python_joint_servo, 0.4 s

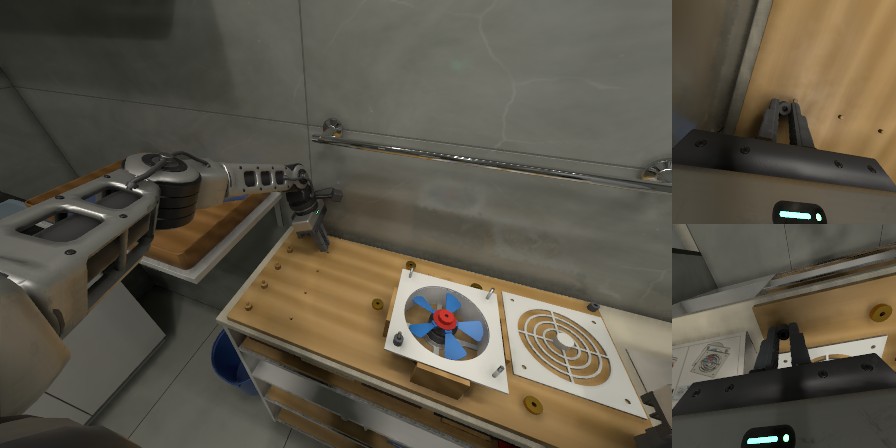R joints 96 77 -122 114 -101 66 39, 348 -361 858, 0 -1 -100, 0 100 -1, 15. L joints 80 29 -110 43 -56 61 101, 586 238 834, 4 -34 -94, -99 -12 0, 14. Torso joints 439. Base. Camera 120 29 1322, 73 27 -63, 35 -94 0
right.servo_j([1.673, 1.350, -2.133, 1.998, -1.759, 1.144, 0.686])
right.gripper.move(0.015)
left.servo_j([1.400, 0.507, -1.924, 0.757, -0.975, 1.070, 1.757])
left.gripper.move(0.014)
torso.move(0.439)
base.move(0.000, 0.000, 0.000)

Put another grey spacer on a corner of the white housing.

right.servo_j([1.732, 1.177, -2.014, 2.138, -1.682, 1.294, 0.964])
right.gripper.move(0.012)
left.gripper.move(0.012)
